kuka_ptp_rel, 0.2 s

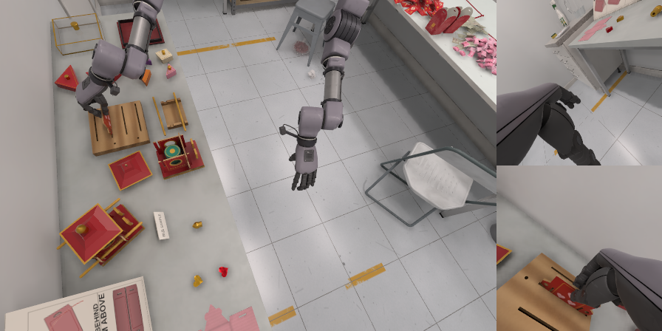R joints -5 45 75 9 -62 78, 375 -691 885, 0 0 -100, 26 -97 0, 1, tips 15 38 126, 21 54 126, 5 55 126, -11 40 66, -27 38 59. L joints 31 -16 45 155 41 -162, 609 -15 814, 0 0 -100, -100 0 0, 96, tips 15 12 123, 26 -105 124, 5 -106 125, -16 -106 122, -40 -102 103. Torso joints 568. Base. Camera 916 -295 1570, -41 13 -90, 9 99 10

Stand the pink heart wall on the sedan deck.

R: PTP_REL {A1 -1.47, A2 2.36, A3 3.70, A4 2.03, A5 -2.54, A6 1.09}
R: GRIP(0.0)
R: SET_thumb({thumb_x 1.3, thumb_y 8.9, thumb_z -2.9})
R: SET_index({index_x 0.7, index_y -0.7, index_z -1.7})
R: SET_middle({middle_x 0.0, middle_y -3.5, middle_z -2.2})
R: SET_ring({ring_x 0.0, ring_y 0.0, ring_z -2.6})
R: SET_little({little_x 0.1, little_y 0.0, little_z -2.1})
L: PTP_REL {A1 0.15, A2 -0.04, A3 -0.24, A4 -0.09, A5 -0.09, A6 0.14}
